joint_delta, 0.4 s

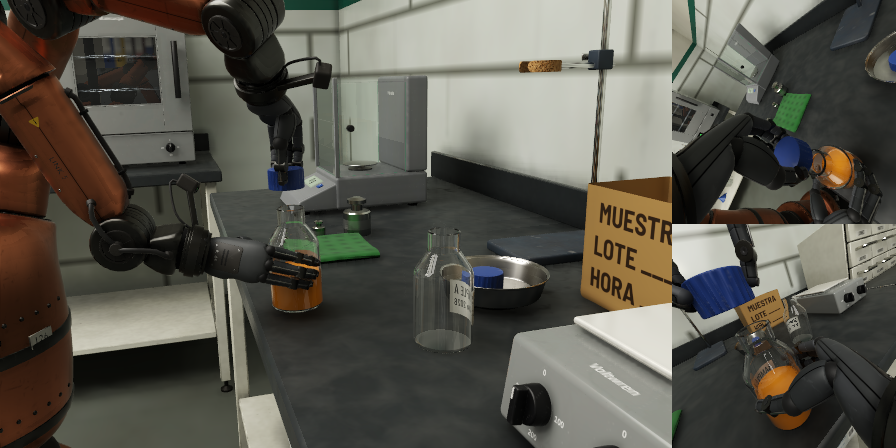R joints -27 69 -7 97 -13 -48 71, 570 188 72, 20 91 -35, 98 -22 -1, 63, tips 12 3 105, 18 77 105, 3 79 105, -11 77 102. L joints -34 63 -52 58 -10 87 111, 565 197 190, 0 0 -100, 34 -94 0, 39, tips 13 -13 105, 18 -64 105, 3 -64 106, -11 -57 102. Torso joints 149. Camera 1016 -453 310, -49 84 -24, 87 50 -3

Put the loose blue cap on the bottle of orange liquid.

R498502502505497495498485t503543490i500477498m500488499r501493500 L516516496463518548534485t502472492i500516496m501510497r500501499
